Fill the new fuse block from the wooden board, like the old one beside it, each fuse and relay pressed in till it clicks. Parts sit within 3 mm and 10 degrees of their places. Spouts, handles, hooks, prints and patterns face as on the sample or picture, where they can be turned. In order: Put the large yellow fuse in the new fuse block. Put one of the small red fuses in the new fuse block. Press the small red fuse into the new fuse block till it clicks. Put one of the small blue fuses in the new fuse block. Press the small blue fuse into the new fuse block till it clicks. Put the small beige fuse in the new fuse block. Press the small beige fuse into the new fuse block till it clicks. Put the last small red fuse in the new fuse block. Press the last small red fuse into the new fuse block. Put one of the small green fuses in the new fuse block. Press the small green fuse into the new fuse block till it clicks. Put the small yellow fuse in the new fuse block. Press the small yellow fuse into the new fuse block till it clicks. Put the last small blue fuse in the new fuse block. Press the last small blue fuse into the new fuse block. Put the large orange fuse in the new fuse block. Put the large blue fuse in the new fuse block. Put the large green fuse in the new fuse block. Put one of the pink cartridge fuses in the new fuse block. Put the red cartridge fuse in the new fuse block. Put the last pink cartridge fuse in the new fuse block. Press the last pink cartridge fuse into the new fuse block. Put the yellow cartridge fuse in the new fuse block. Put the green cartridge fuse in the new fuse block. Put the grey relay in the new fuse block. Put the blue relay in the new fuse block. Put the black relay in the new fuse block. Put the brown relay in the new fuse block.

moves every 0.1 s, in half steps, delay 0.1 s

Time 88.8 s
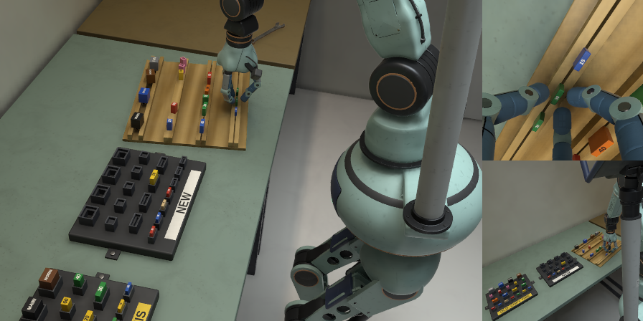C539 R509700552499600500400499500018t500477647i512507646m488507647e550566523

R500504500
hold
hold
Rt500505500i496498500m504498500
hold
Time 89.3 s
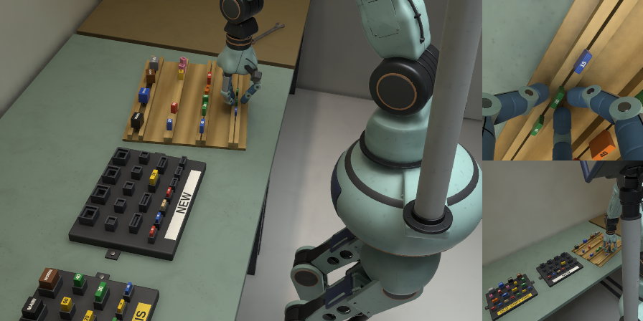C539 R509700552499600501400499500016t500478647i512506646m488506647e549566523

Rt500505500i496498500m504498500
Rt500505500i496498500m505498500
Rt500505500i496498500m505498500
Rt500505500i496498500m504498500
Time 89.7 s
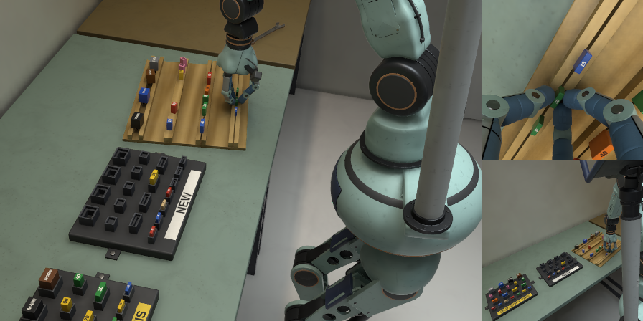C539 R509700552499600501400499500006t500484647i507504647m493504647e549566523

Rt500505498i493496496m507496496
Rt500516490i479488483m521488483
Rt500526482i468482469m532481469
Rt500528480i466481465m534480464
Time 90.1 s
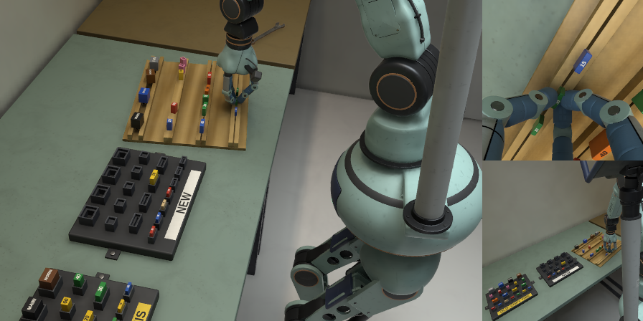C539 R509700552499600501400499500001t500486646i505503646m495503646e550566523

Rt500528481m534481465
Ri467481467m534481466
Rt500527482
hold
R499498499
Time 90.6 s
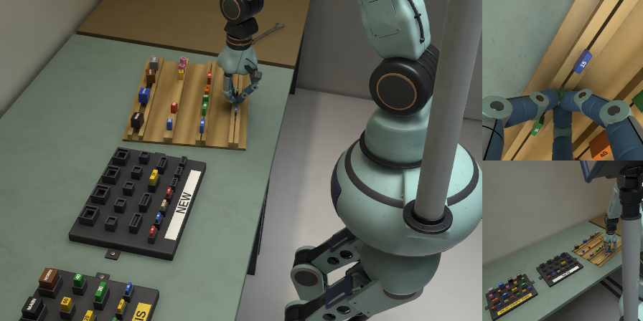C539 R509700552499600501400499500000t500487645i505502645m495503646e549566523

R499494499
R499488499500498500500
R497470492500492500500
R494454480500482500500
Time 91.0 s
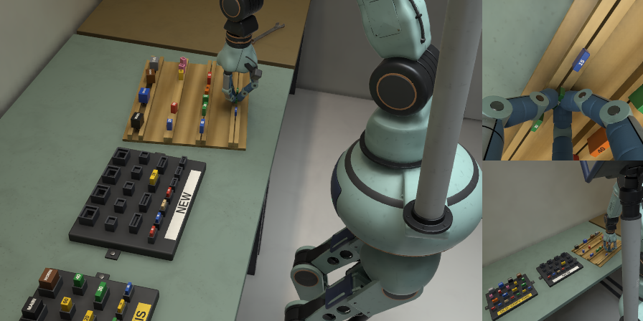C539 R509698552499600501400499499000t500487645i505502645m495503646e550565523

R488456461501458499500
R482468444503438497500
R477480434503426497500
R476490433503424497500
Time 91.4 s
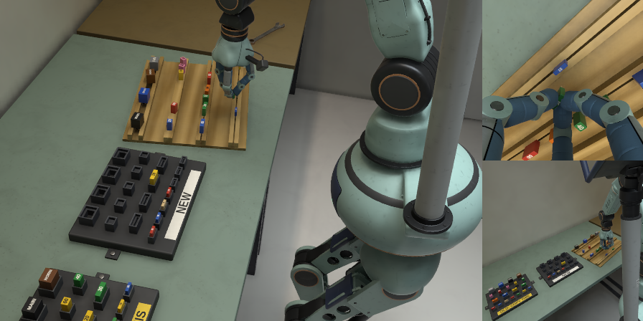C539 R506690542500600502407501463000t500487645i505502645m496503646e556561516

R476498433503424494500
R476500433503422494500
R475500434501424496500
R476500433501424496500
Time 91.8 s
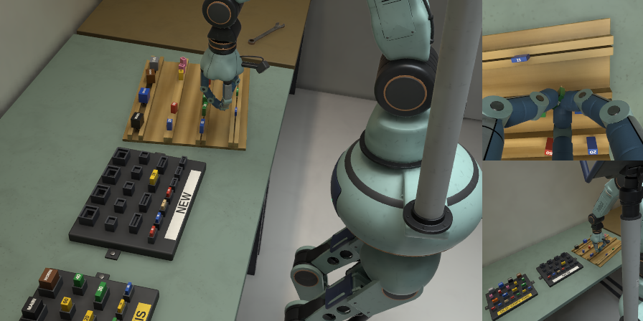C539 R501689527502600506443506418000t500487645i505502645m496503646e555560510

R477500434501424493500
R477500434501426493500
R475502434500426492500
R476502433500424492500
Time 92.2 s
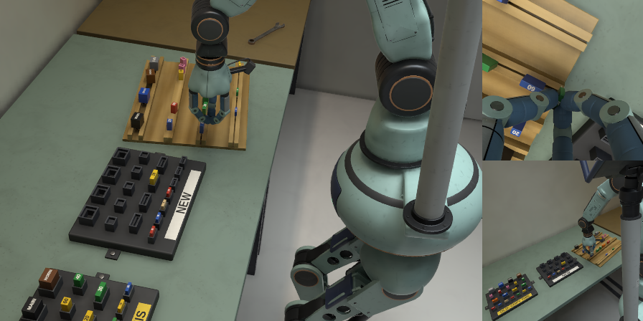C539 R495689510503600509506509401000t500487645i505502645m496503646e551562504

R477500434500424492500
R477500434500424492500
R476500433498424490500
R476500433500424489500
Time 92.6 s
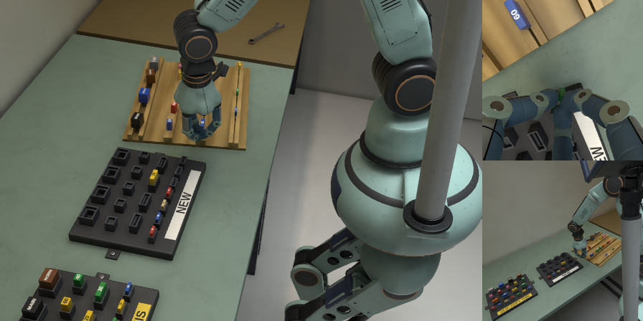C539 R491689498504599512555508417000t500487645i505502645m496503646e548563500

R476500433500426489500
R476502433500424489500
R476504433500432489500
R477506434498440490500
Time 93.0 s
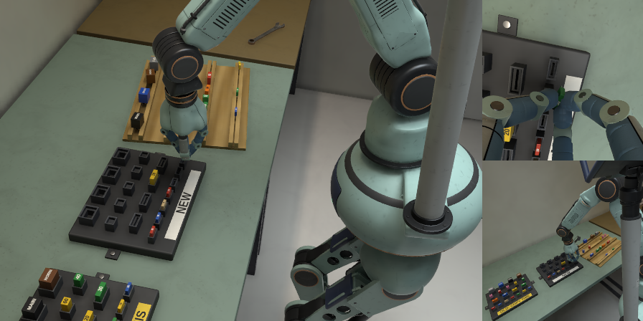C539 R485689481506599516594500465000t500487645i505502645m496503646e541568491

R482512447498462493500
R486518462498482496500
R492516479
R497510494
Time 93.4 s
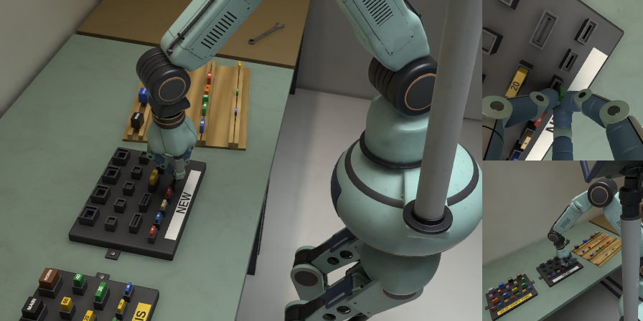C539 R482693472507598516599496484000t500487645i505502645m496503646e537572487

R500504500499500501500
hold
hold
R501508501
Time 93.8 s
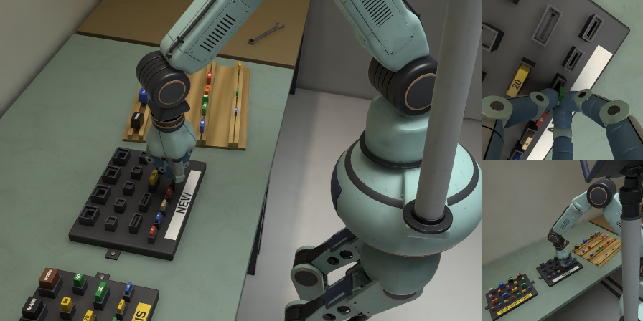C539 R482693471506599516599497484000t500487645i505502645m496503646e537572487

R501514501501500501500
R500514500
R499510499
R498504496
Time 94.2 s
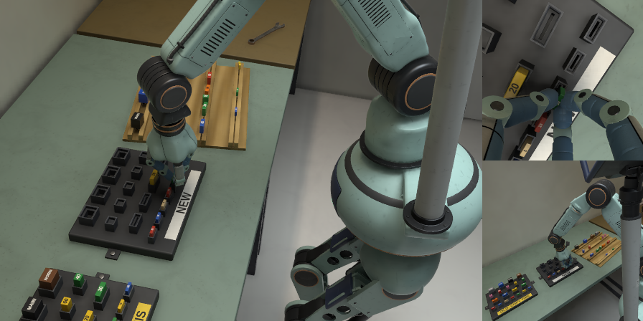C539 R482696472505598516599497484000t500487645i505502645m496503646e536573486

R498502493497500500500
R501504499486500503500
R502508507476500505500m533481466
R503510508476500505500
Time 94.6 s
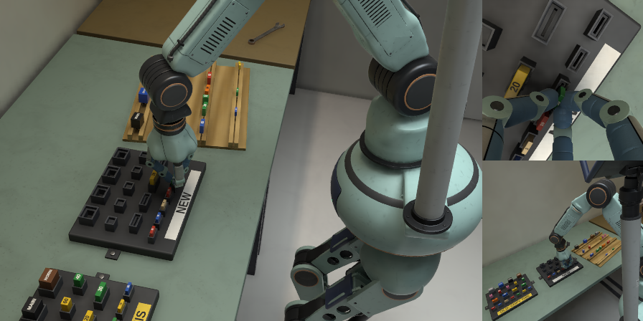C539 R482696471504599510599498484000t500487645i505502645m496503646e536573487

R503512508483500503500
R502512504490500502500
hold
hold
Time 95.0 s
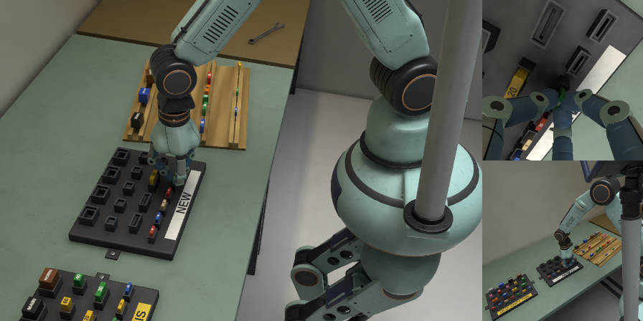C539 R482697472501600499599499484000t500488645i505503645m495503645e538571491

R501516501
R501520501
R501514501
R500506500
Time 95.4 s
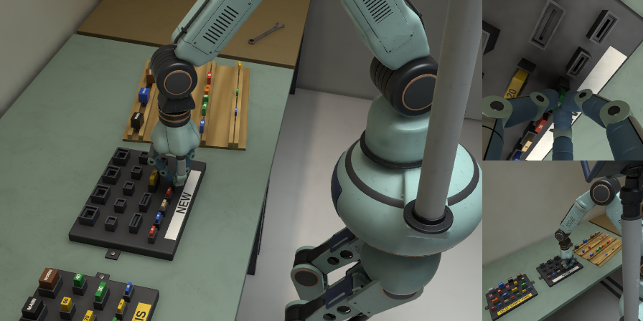C539 R482697472501600499599499484000t500488645i505503645m496503645e537571491

R500504500
R500500500
hold
hold
Rt500511493i481489485m519489484
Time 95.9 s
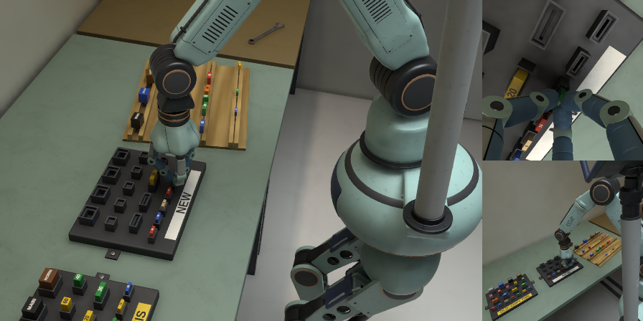C539 R482697472502600499599498484000t500488645i505503645m496503645e538571491

Rt500486499i507504501m493504501
Rt500489497
Rt500489496
R500500500t500496500
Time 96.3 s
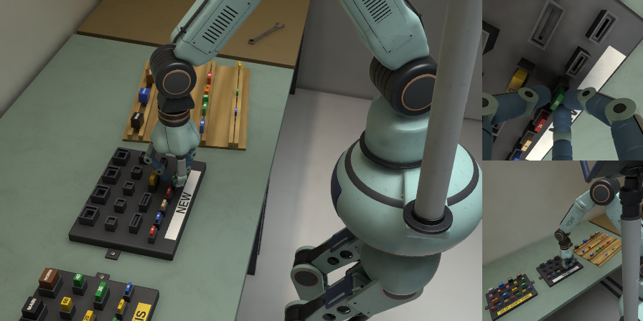C539 R482697472502600499599498484013t500478643i509505646m491505646e538571491

Rt500501503
Rt500503504
Rt500502503
hold
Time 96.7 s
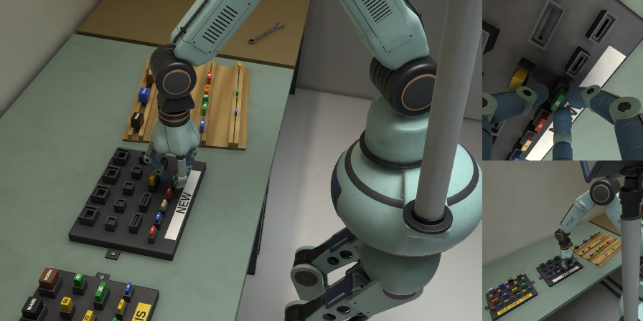C539 R482697472502600499599498484017t500477645i512506646m489506646e538571491

Rt500500501
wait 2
R500484500500500503500t500511500i497499500m502499500
R499470501502502504500t500512500
R494474503t500504499i496498498m504498498
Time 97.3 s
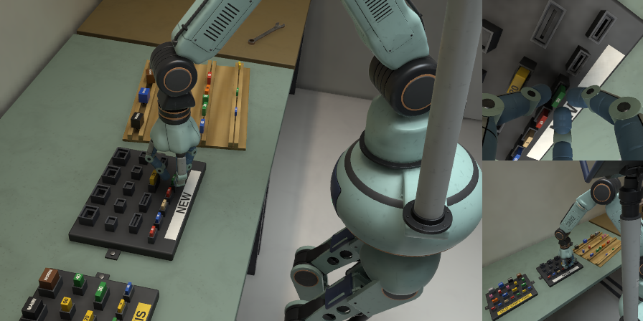C539 R482693472500600499599500484010t500485647i510506646m490506647e540569492

R490488502t500510494i484491490m517491490
R489498503t500504499i496497498m505497498
R492504503t500514494i487492491m513492491
R496512502t500514493i483492488m517492488
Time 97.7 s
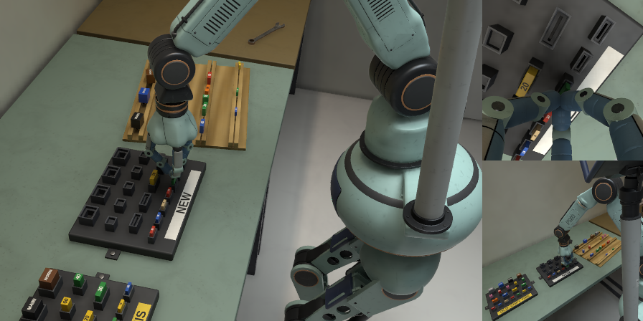C539 R480692473500600500599500483000t500490645i506502644m494502644e540569492

R500518500t500499502i503503502m497503502
R500518500t500498501i501501501m500501501
R500514500
R500516500t500500499
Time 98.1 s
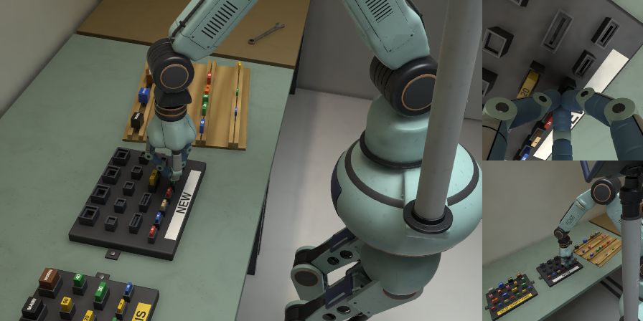C539 R480694473500600499599500484000t500489646i507502644m494502644e538570492

Rm500501501
R501508499
R501502499m499501501
R500496500
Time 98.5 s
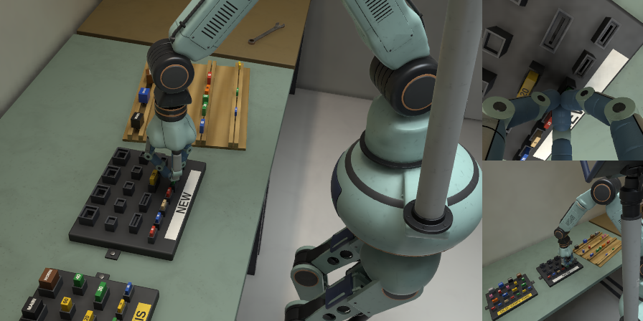C539 R480694473500600500599500484001t500489645i507502644m494502644e539570492

R500492500t500505498i495498498m504498498
Rt500513494i485492490m515492490
Rt500519489i477488482m523488482
Rt500512493i485492489m515492489
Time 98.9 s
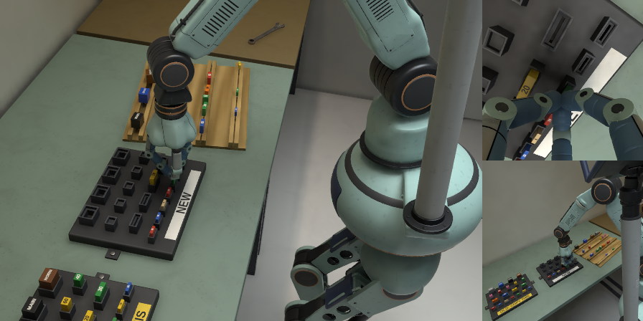C539 R480693473500600500599500484000t500492644i506502644m494502644e539570492

Rt500497502i503502502m497502502
Rt500498501i502501501m498501501
R500496500
hold
R500506500t500505497i494497496m506496496
R500518500t500510495i488493492m512493492
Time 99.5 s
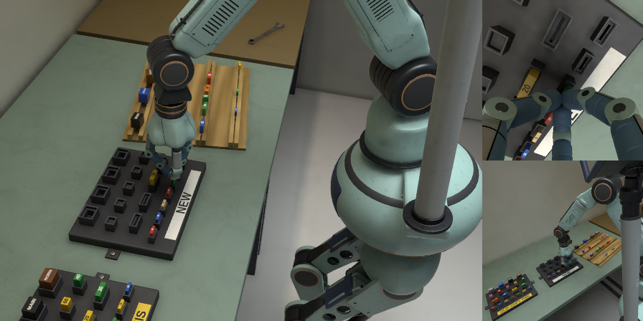C539 R480693473500600500599500484002t500490645i508503645m493504645e539569492

R500522500t500511494i486493491m514492491
R501520501t500504498i494498497m505497497
R501520501t500499501i501501502m499501502
Rm498501502
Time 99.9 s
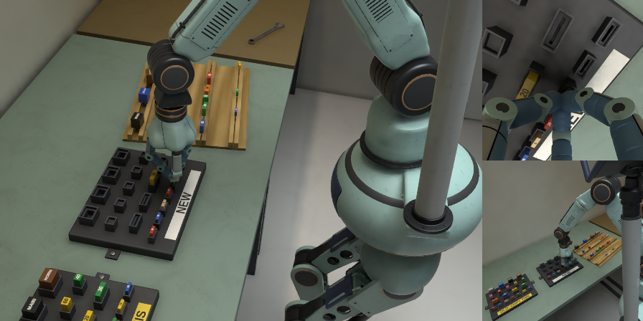C539 R480695473500600499599500484000t500491645i506502643m494502643e538571492

R500504500t500499500
R500494500i502501502
R500490500t500501499
R500488500t500504498i497499498m504498498
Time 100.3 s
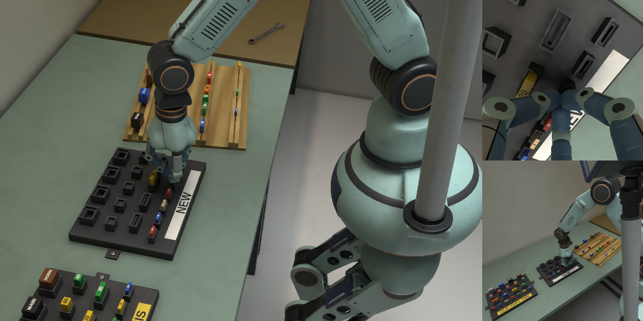C539 R480695473500600500599500484002t500489646i507502645m493502644e538570492

R500492500t500511495i488494492m512493492
Rt500516491i481490486m519489486
Rt500509495i488494492m511494492
Rt500502499i497499499m503499498
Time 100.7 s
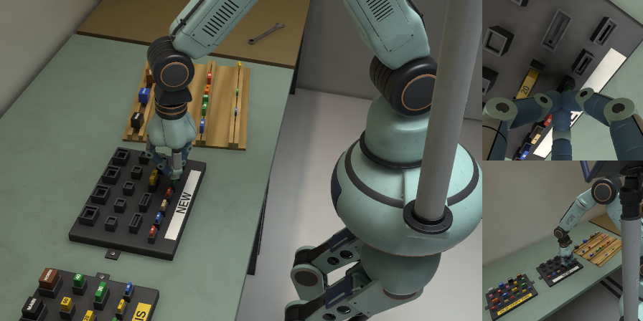C539 R480693473500600500599500484000t500492644i506502643m494502644e539570492

Rt500485502i507505503m492505503
hold
Rm494504502
Rm498502501
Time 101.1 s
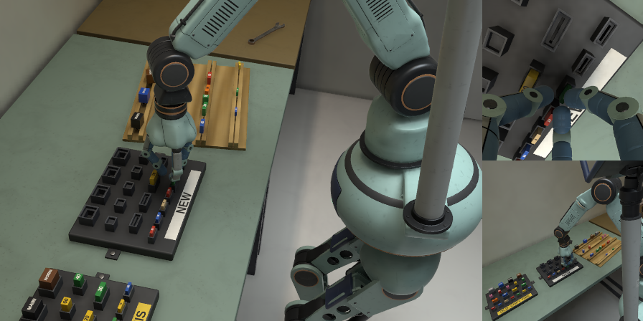C539 R480693473500600500599500484014t500480646i511506646m489506646e539570492

Ri501501501
hold
Ri499500500m501500500
Ri499500500
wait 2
R500494500
R500486503
R505474515501504501500
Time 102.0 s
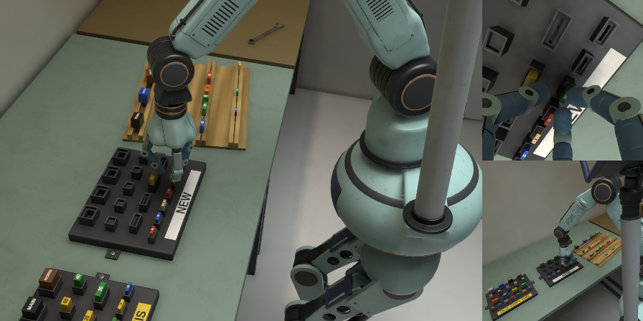C539 R480693473500600500599500484018t500477646i512507647m488507646e539569492

R509464534501510501500
R517472563500526500500
R525486587499546499500
R525496596500560500500
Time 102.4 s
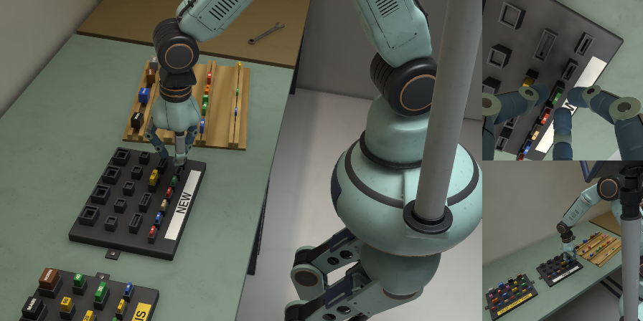C539 R482686483499600500595501469018t500477646i512507647m488507646e546564498

R525500596500568500500
R523500594501570499500
R525500593501570499500
R525500596501572499500
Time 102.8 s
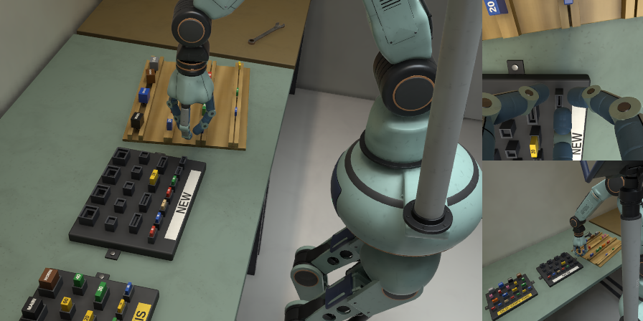C539 R487686504499600499568500426018t500477646i512507647m488507646e551562505

R526500597501572499500
R523500594501570499500
R523500594503570500500
R523500594503570500500
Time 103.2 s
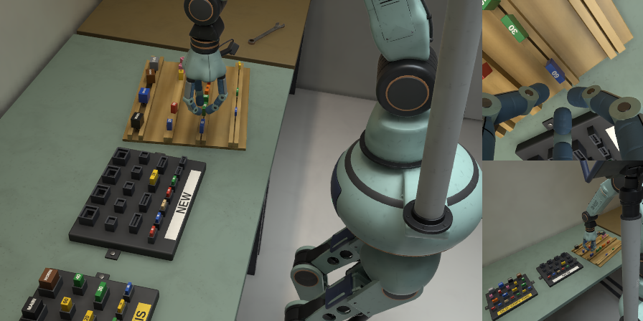C539 R493686526500600499519499402018t500477646i512507647m488507646e553562511

R526500594500570500500
R525500596500570500500
R523500594501570499500
R525500593501570499500
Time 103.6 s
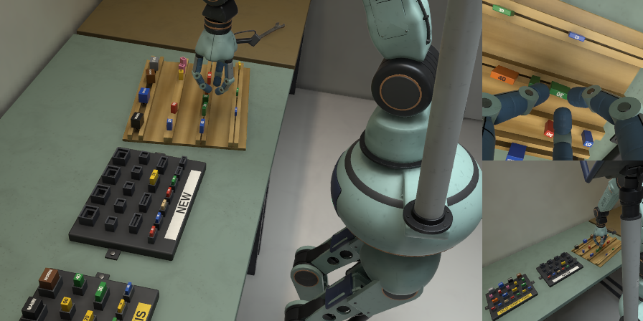C539 R498686547499600499466499406018t500477646i512507647m488507646e553563518

R525500593501570499500
R525500596501572499500
R525502596501572499500
R523502594503570500500
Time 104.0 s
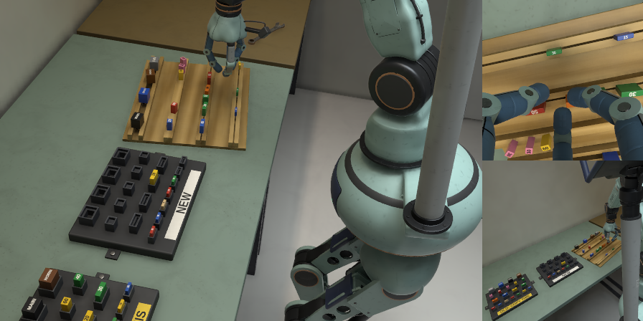C539 R503686565499600499426499432018t500477646i512507647m488507646e553565525

R523502594503568500500
R523512591500560500500
R520524583500546500500
R515534559501528499500
